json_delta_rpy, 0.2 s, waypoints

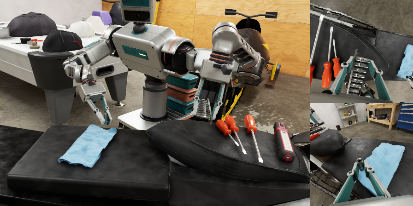R 632 316 845, 15 86 -50, 99 -17 0, 18. L 458 677 956, 22 -1 -98, 62 -77 15, 53. Camera 1188 1149 1340, -65 -65 -39, -72 70 4

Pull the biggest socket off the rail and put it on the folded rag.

{"right": {"position": {"x": 3.1, "y": 10.3, "z": -28.0}, "rotation": {"roll": -0.2, "pitch": -0.2, "yaw": -0.5}, "grip": 0.00}, "left": {"position": {"x": -12.9, "y": 45.2, "z": -14.0}, "rotation": {"roll": 2.2, "pitch": 2.1, "yaw": 12.5}, "grip": 0.09}}
